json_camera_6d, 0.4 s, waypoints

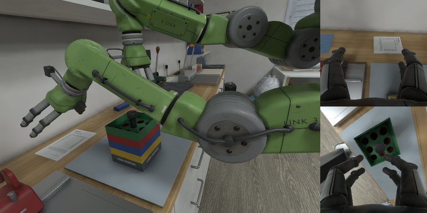R -67 -36 492, 6 92 38, -60 -26 75, 46, tips 18 -31 146, 18 31 146, -18 31 146, -18 -31 146. L -316 31 470, -65 52 55, 40 -37 84, 126, tips 18 74 147, 18 -74 147, -18 -74 147, -18 74 147. Base. Camera 389, -7 -93 -37
{"right": {"position": [-0.067, -0.036, 0.492], "rotation": [-0.795, 0.275, -0.541, -0.604, -0.263, 0.752], "gripper": 0.046, "thumb": [0.018, -0.031, 0.146], "index": [0.018, 0.031, 0.146], "middle": [-0.018, 0.031, 0.146], "ring": [-0.018, -0.031, 0.146]}, "left": {"position": [-0.316, 0.031, 0.470], "rotation": [-0.640, -0.768, -0.032, 0.405, -0.372, 0.835], "gripper": 0.126, "thumb": [0.018, 0.074, 0.147], "index": [0.018, -0.074, 0.147], "middle": [-0.018, -0.074, 0.147], "ring": [-0.018, 0.074, 0.147]}, "base": [0.000, 0.000, 0.000]}

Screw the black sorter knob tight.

{"right": {"position": [0.003, -0.054, 0.483], "rotation": [-0.794, 0.284, -0.538, -0.603, -0.255, 0.756], "gripper": 0.046, "thumb": [0.018, -0.031, 0.146], "index": [0.018, 0.031, 0.146], "middle": [-0.018, 0.031, 0.146], "ring": [-0.018, -0.031, 0.147]}, "left": {"position": [-0.316, 0.031, 0.470], "rotation": [-0.639, -0.769, -0.032, 0.405, -0.371, 0.836], "gripper": 0.126, "thumb": [0.018, 0.074, 0.147], "index": [0.018, -0.074, 0.147], "middle": [-0.018, -0.074, 0.147], "ring": [-0.018, 0.074, 0.147]}, "base": [0.000, 0.000, 0.000]}
